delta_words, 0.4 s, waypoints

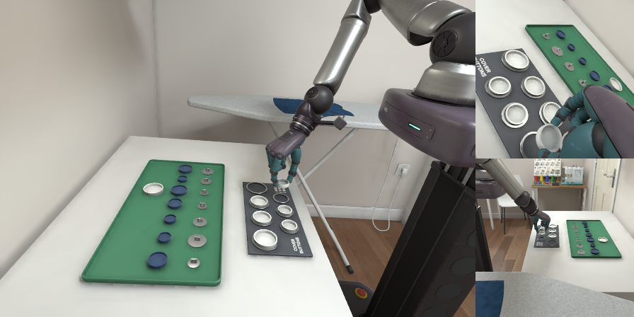R 153 363 629, 5 99 -9, -85 0 -52, 20, tips 15 22 124, 15 69 125, 7 45 63, -10 43 56, -22 42 51. Camera 433, 4 44 90, 100 -8 0

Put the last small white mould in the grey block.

R right 4 down 4 near 2 tipaway 0 close 16t500508499i501492498m500499500r500500500l501500500
